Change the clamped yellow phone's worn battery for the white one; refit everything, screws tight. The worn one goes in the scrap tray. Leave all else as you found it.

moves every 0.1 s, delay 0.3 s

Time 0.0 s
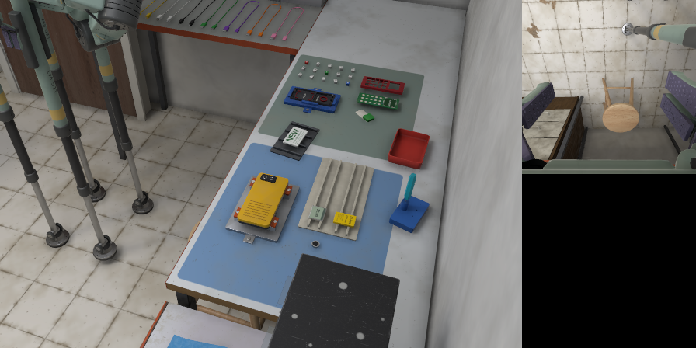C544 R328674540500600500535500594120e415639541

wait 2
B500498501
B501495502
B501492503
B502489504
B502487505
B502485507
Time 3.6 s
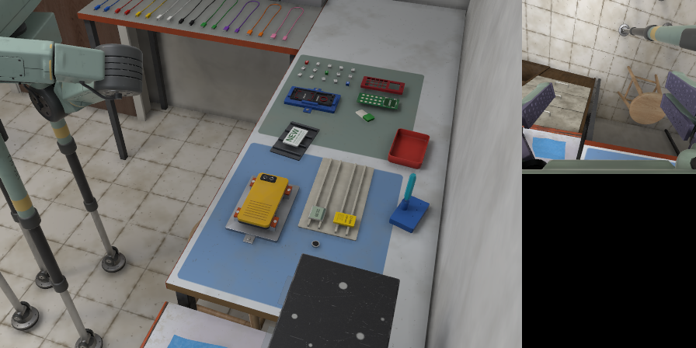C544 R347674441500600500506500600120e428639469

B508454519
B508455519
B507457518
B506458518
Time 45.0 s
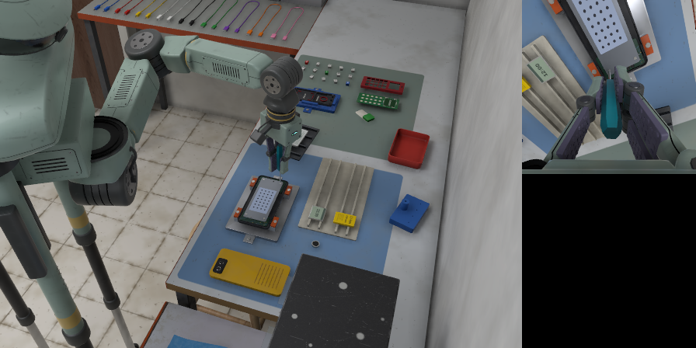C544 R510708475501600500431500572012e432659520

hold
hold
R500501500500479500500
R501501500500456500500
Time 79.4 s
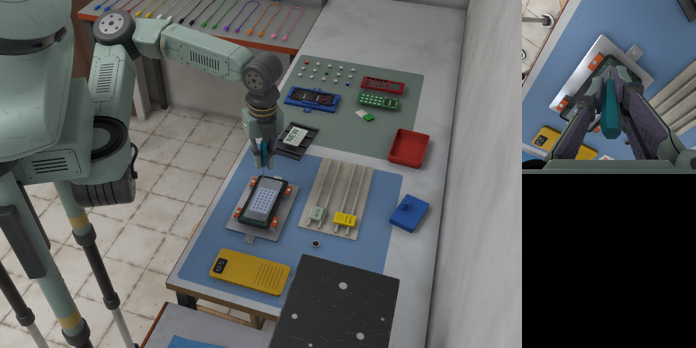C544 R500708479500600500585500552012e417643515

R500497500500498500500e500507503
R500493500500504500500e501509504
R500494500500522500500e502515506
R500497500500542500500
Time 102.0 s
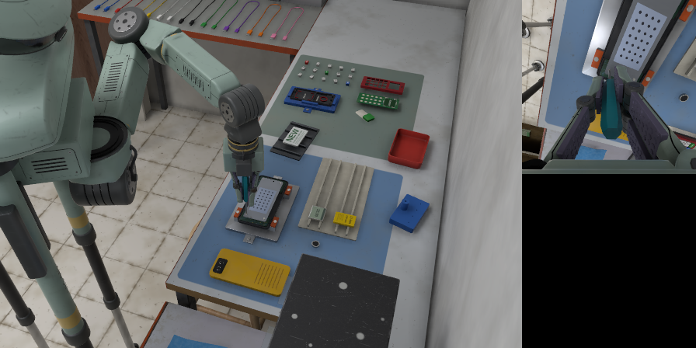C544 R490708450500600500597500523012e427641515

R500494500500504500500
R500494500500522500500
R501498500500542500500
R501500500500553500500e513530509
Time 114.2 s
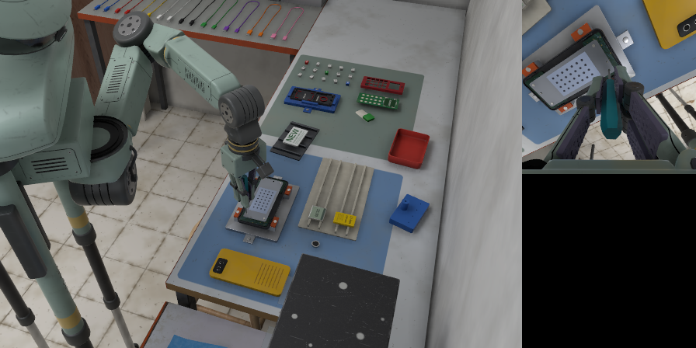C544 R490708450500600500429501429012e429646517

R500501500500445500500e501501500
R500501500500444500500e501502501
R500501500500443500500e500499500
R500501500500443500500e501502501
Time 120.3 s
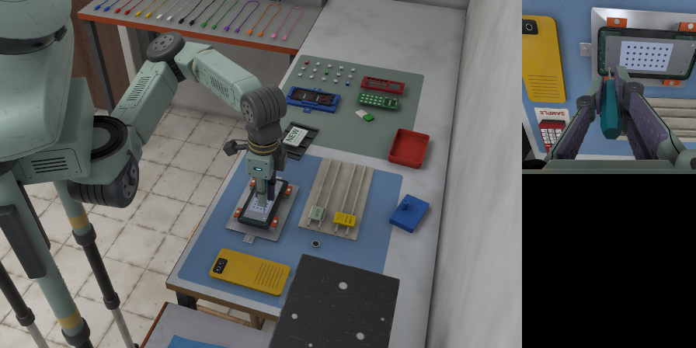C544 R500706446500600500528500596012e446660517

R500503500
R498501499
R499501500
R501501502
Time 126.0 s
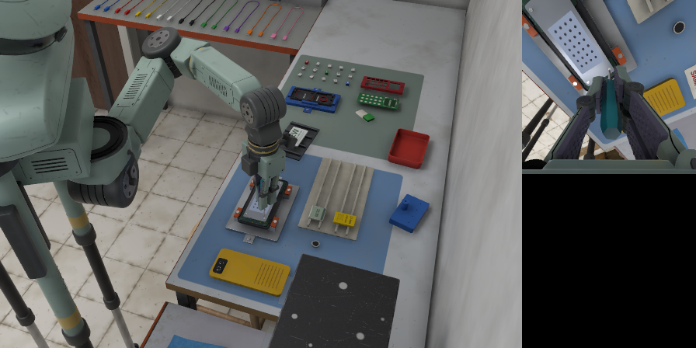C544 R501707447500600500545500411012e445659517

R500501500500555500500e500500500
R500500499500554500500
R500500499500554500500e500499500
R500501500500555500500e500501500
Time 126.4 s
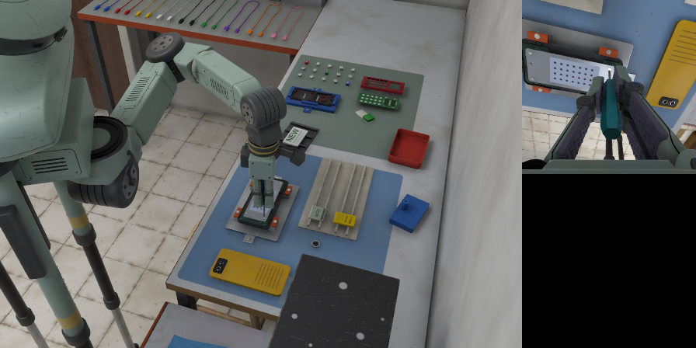C544 R501707447500600500478500403012e446660517

R500500500500554500500e498494499
R500500499500554500500e501501500
R500500500500555500500e500500500
R500500500500554500500e500501500
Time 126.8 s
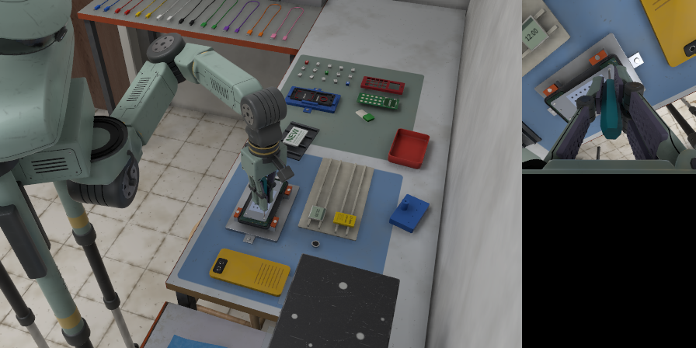C544 R501707447500600500415500447012e446660517

R500500500500554500500e501502500
R499500500500555500500e500500500
R499501500500555500500e500500500
R500501500501555500500e499496500
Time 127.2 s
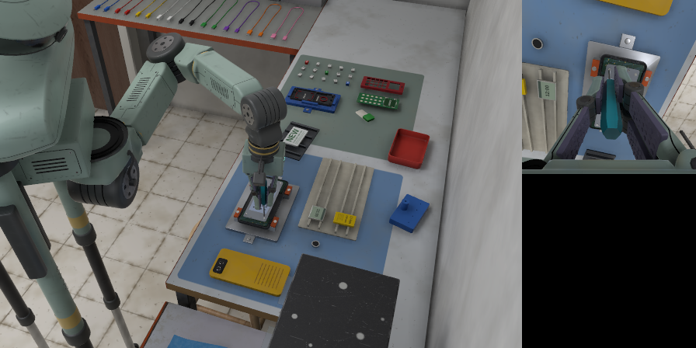C544 R501707446500600500406500533012e446661517

R500501500500550500500
R500501500500533500500
R501503500
R500502499
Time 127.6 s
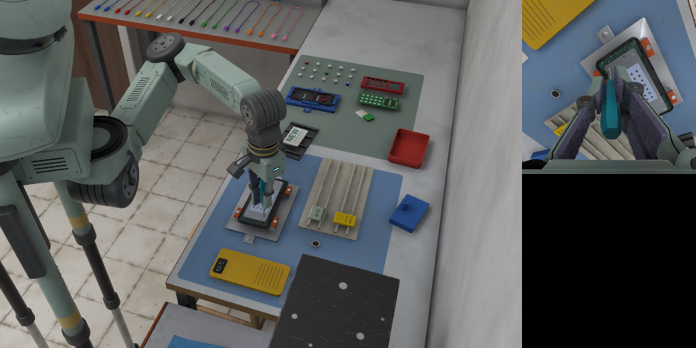C544 R501707446500600500448500586012e446660517

R499501498500500500500
R499501500
R500501502
R500501501
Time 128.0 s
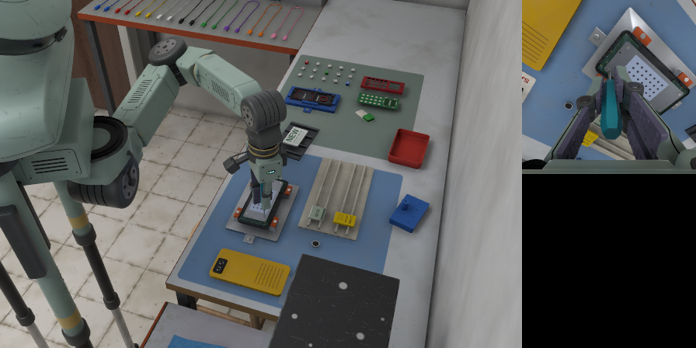C544 R500708446500600500466500594012e447662517

R499501499
R499501500
R500501502
hold
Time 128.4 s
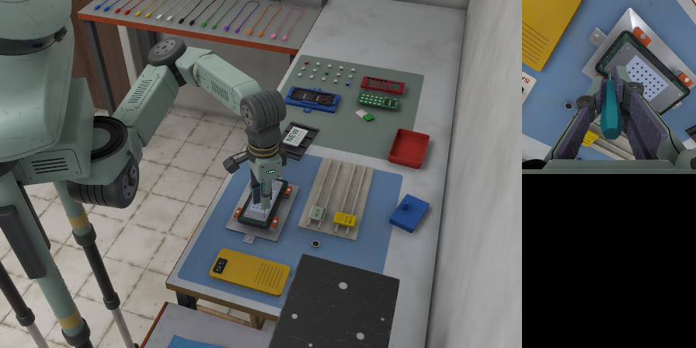C544 R500708446500600500466500594012e447663517

R500501500
R500501499501500500500
hold
hold
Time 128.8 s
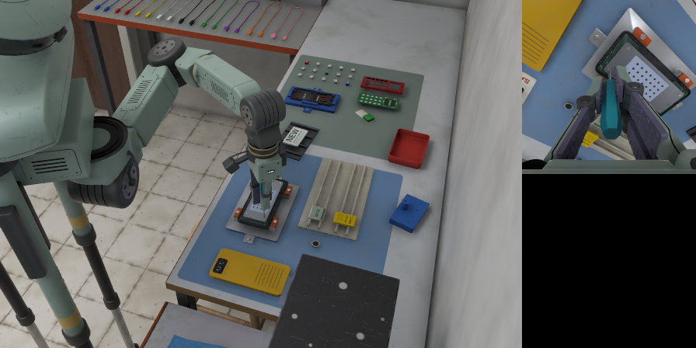C544 R500708446500600499466501594012e446663518

R500501500500478500500e496488499
R501501500500456500500
R501501500500446500500
R501501500500446500500
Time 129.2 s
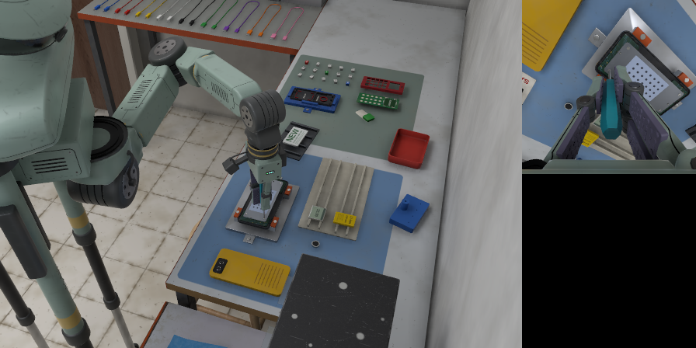C544 R500708446500600500463500593012e447663517

R500501501500447500500
R500501501500446500500
R500501501500446500500e494485496
R500501500500445500500e497492498
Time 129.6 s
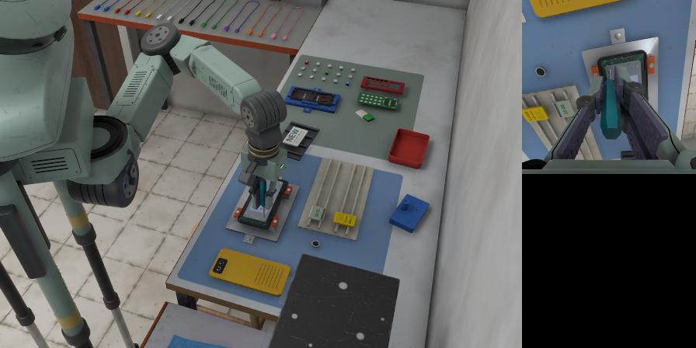C544 R501708446500600500405500532012e443651516

R500501500500446500500e500500500
R500501500500445500500e500499500
R500501501500445500500e500501500
R500501501500447500500e499500500
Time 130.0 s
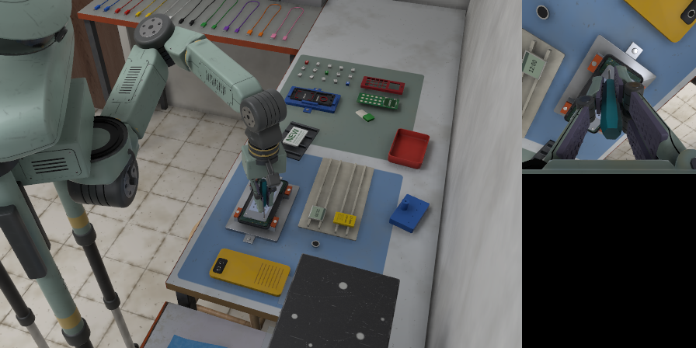C544 R501708446500600500411500455012e441647515

R500501501500445500500e500502501
R500501500500445500500e500499500
R500501500500446500500e500500500
R500501500500446500500e499499500
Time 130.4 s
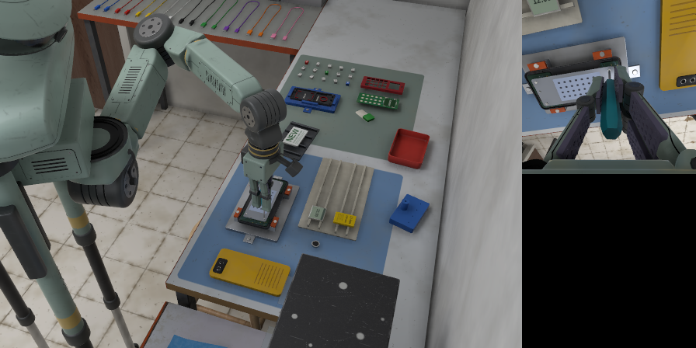C544 R501708447500600500461500408012e441647515

R500501500500445500500e500501501
R500501500500445500500e499498500
R500501500500447500500e500501500
R500501500500446500500e499499500
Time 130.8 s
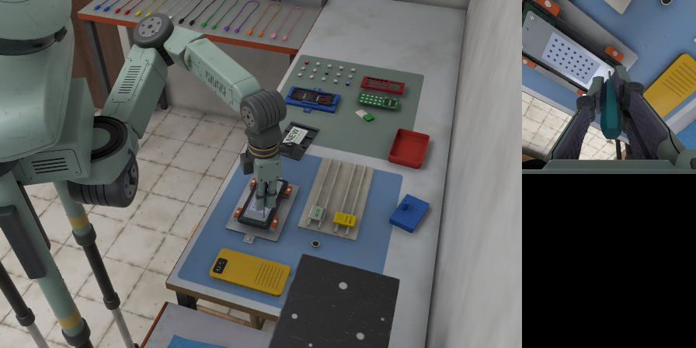C544 R500708447500600500547500412012e441647515

R500501500500446500500e500501501
R500501500500445500500e500499500
R500501500500446500500
R500501500500449500500
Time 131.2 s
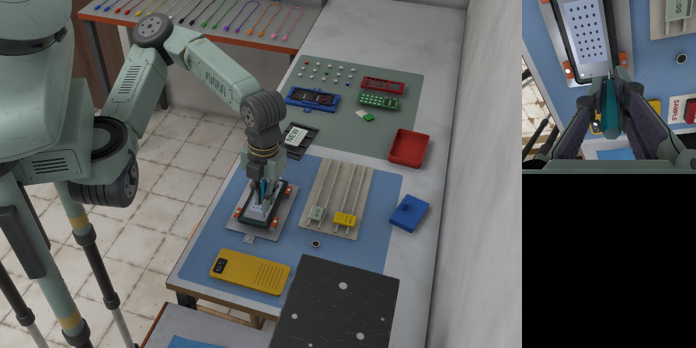C544 R500708447500600500596500471012e441647515

R500501500500467500500e495486495
R500500500500488500500
R500497500
R500494500500504500500
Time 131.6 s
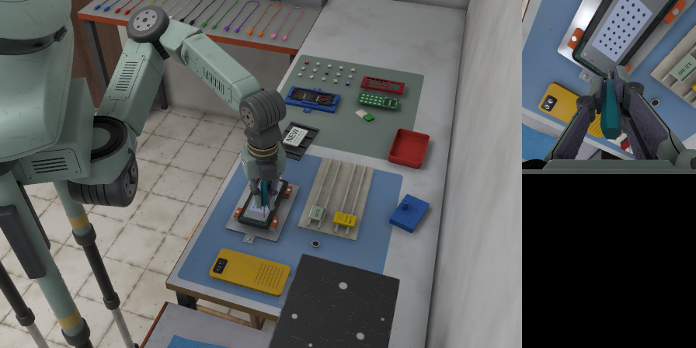C544 R500708447500600500593500537012e439641513

R500494500500522500500
R500498500500542500500
R501500500500552500500e510527508
R501500500501554500500
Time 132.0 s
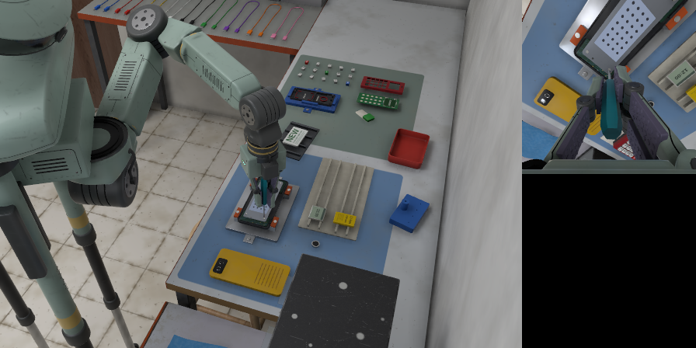C544 R500707447500600500594500534012e439641513

R500500500501553500500e508517504
R500501500500554500500
R500501500500554500500
R500501500500554500500
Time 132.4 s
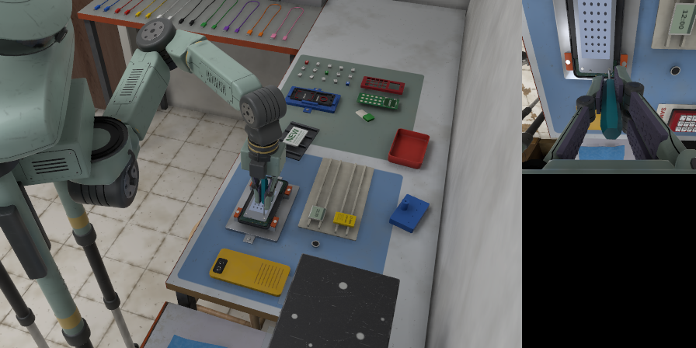C544 R500706447500600500588500452012e443652516

R501500500501554500500e508517502
R501500500500553500500e502503500
R500500500500554500500e500500500
R500500500500555500500e498496500
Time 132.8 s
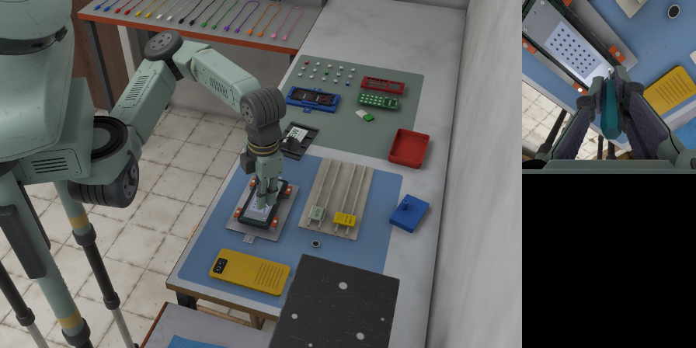C544 R501707447500600500527500404012e446660517

R500501499500553500500
R500501500500554500500e500499499
R500501500500555500500e501503500
R500500500500554500500e500500500
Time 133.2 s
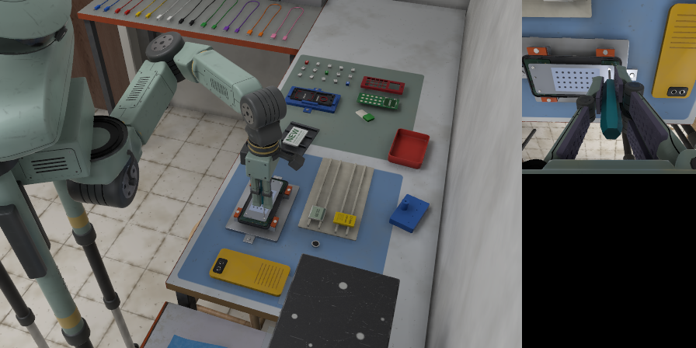C544 R501707447500600500451500413012e446660517

R500500499500554500500e501501500
R500500500500554500500e499495499
R500500500500553500500e499498500
R500500500500554500500e501502500
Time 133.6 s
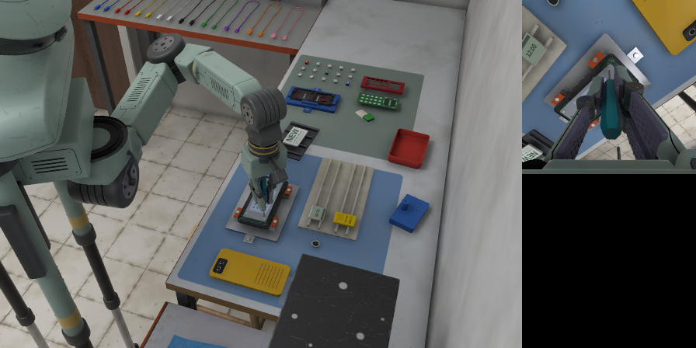C544 R501707447500600500406500465012e446661517

R500501500500555500500e500500500
R499500500500553500500
R499500500500553500500e499499500
R500501500500550500500e500498499
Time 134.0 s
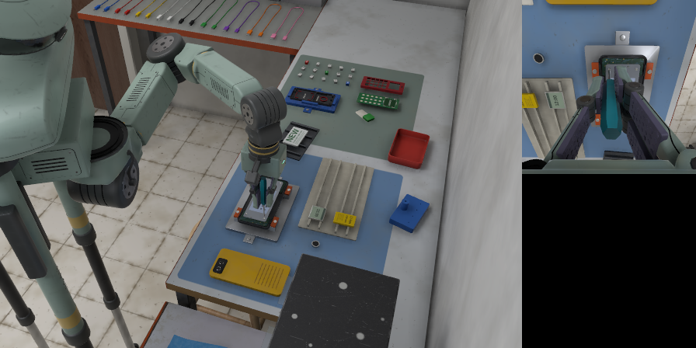C544 R501707446500600500414500551012e446660517

R501502500501533500500
R501503500
R500502499500502500500
R498501498
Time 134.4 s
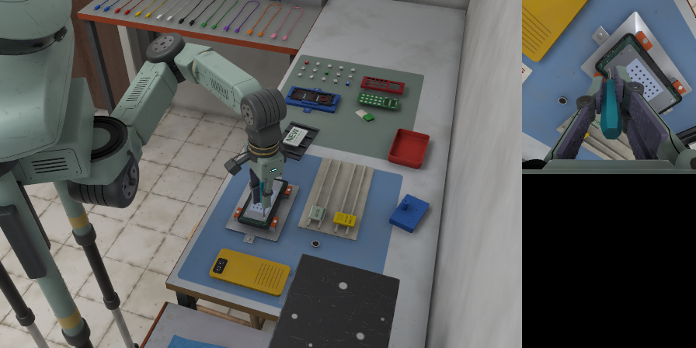C544 R500707446500600500460500592012e446660517

R499501500
R501501502
R500500501
R498500499
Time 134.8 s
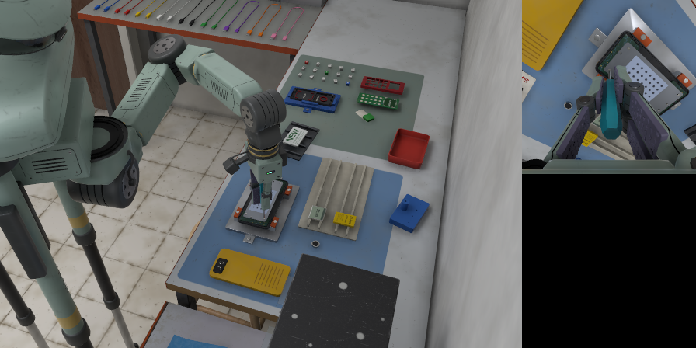C544 R500708446500600500465500594012e447661517

R499500500
R500500502
hold
R500501500
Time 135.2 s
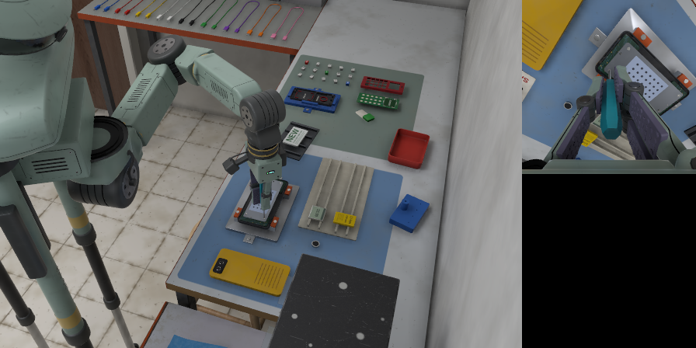C544 R500708446501600500465500594012e446662517

hold
hold
hold
R500501500500478500500
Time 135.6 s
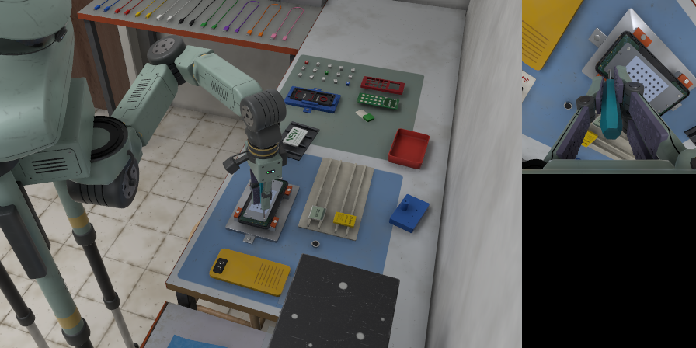C544 R500708446500600500465500593012e446662517

R500501500500456500500
R500501500500447500500
R500501500500447500500
R501501500500446500500
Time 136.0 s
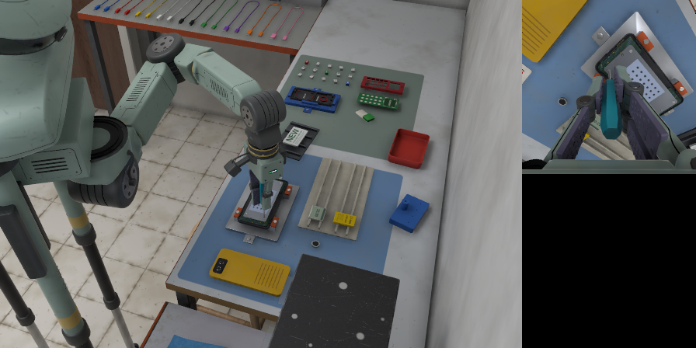C544 R500708446500600500438500578012e445658517

R501501500500446500500
R500501501500446500500e495485496
R500501501500445500500e497492498
R500501501500445500500e499499500
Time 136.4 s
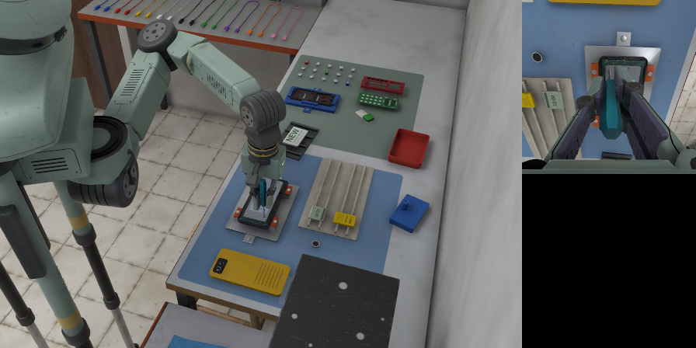C544 R501708446500600500402500521012e443651516

R500501500500446500500e500499499
R500501500500447500500e501501500
R500501501500446500500e500499500
R500501501500446500500e500501501
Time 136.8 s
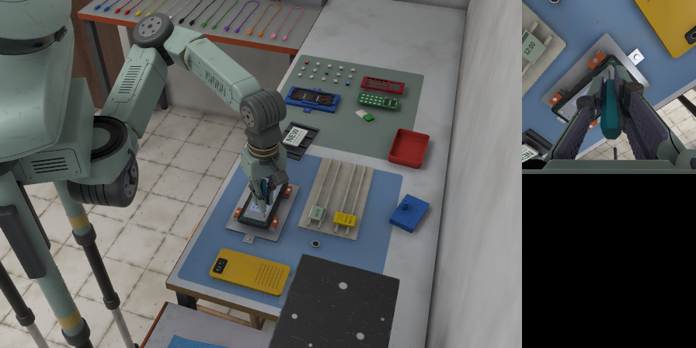C544 R501708447500600500423500437012e441647515

R500501501500445500500e499499500
R500501500500446500500e500501500
R500501500500446500500e500500500
R500501500500445500500e502505501
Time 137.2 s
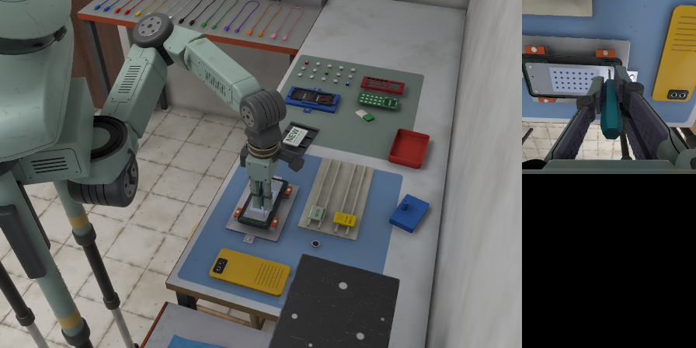C544 R501708447500600500480500402012e441647515

R500501500500446500500e500500500
R500501500500446500500e501503501
R500501500500447500500e499498500
R500501500500445500500e501502501
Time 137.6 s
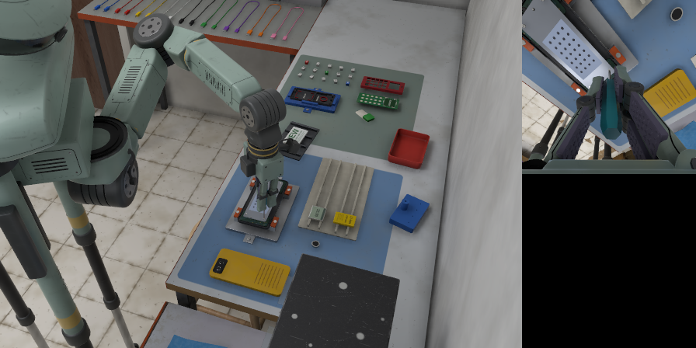C544 R500708447500600500557500418012e441647515

R500501500500446500500e499496499
R500501500500445500500
R500501500500449500500
R500501500500469500500e496487495
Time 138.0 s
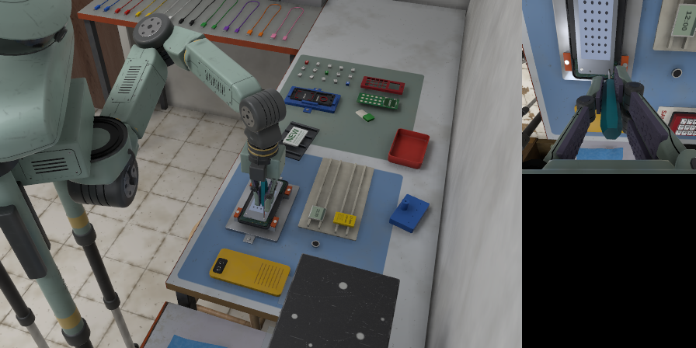C544 R500708447500600500598500482012e441647515

R500500500500487500500
R500497500
R500494500500504500500
R500494500500523500500
